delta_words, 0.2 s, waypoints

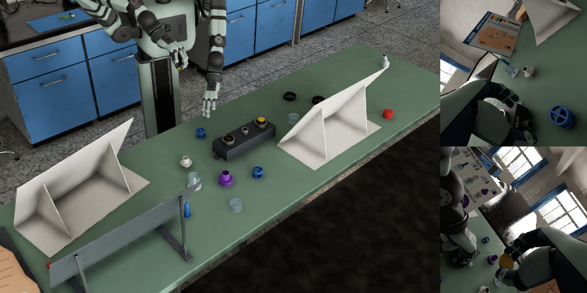R -145 790 1461, 23 95 -20, 72 -31 -62, 21, tips 13 21 104, 20 55 105, 5 55 105, -9 36 47. L -48 980 1443, -2 99 -12, 14 12 98, 51, tips 12 -7 104, 20 -71 105, 5 -71 105, -9 -34 55. Base. Camera 1097, 0 62 78, 100 0 0

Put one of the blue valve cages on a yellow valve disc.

R right 0 close 15t501508498i499496499m500496499r500500500 L left 26 down 19 near 1 tipaway 6 cw 3 tipright 1 open 1t500500500i500500500m500500500r500500500 B500500500
